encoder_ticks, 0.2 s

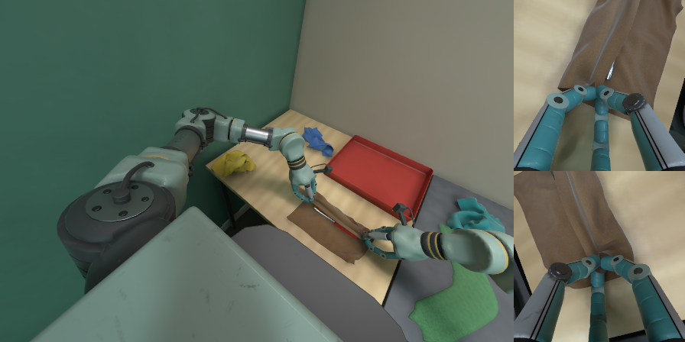R joints 69 48 -90 109 -108 58 -76, 451 -104 34, 3 56 -83, 45 -75 -49, 2, tips 0 -6 147, 5 7 147, -12 4 145. L joints 68 45 -87 103 -103 64 -97, 462 104 33, -4 -55 -83, -63 -63 45, 0, tips 0 2 147, 5 -9 146, -10 -2 144. Torso joints 362. Base. Camera 85 49 591, 49 41 -77, 64 -77 0
2833,2590,1021,3292,824,2703,1187,2,0,-6,147,5,7,147,-12,4,145,2823,2561,1059,3218,880,2778,940,0,0,2,147,5,-9,146,-10,-2,144,362,0,0,2048

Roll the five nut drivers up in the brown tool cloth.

2834,2590,1021,3292,824,2704,1187,0,0,0,143,-3,-1,141,-6,3,143,2823,2561,1059,3218,880,2778,940,0,0,-2,144,0,0,141,-5,-3,142,362,0,0,2048
